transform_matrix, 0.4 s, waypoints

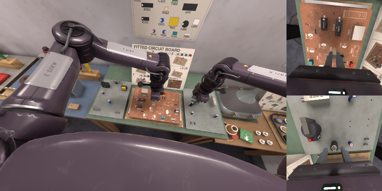R 475 -284 66, 0 0 -100, -100 0 0, 44. L 437 -15 87, 0 0 -100, 100 0 0, 11. Base. Camera 124 7 631, 51 8 -86, 15 -99 0
right matrix: 0.005 -1.000 0.001 0.475 -1.000 -0.005 -0.001 -0.284 0.001 -0.001 -1.000 0.066; gripper: 0.044
left matrix: 0.004 1.000 -0.001 0.437 1.000 -0.004 0.001 -0.015 0.001 -0.001 -1.000 0.087; gripper: 0.011
base: 0.000 0.000 0.000

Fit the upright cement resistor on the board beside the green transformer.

right matrix: 0.005 -1.000 0.001 0.475 -1.000 -0.005 -0.002 -0.283 0.002 -0.001 -1.000 0.066
left matrix: -0.005 1.000 -0.001 0.436 1.000 0.005 -0.002 -0.019 -0.002 -0.001 -1.000 0.082; gripper: 0.007
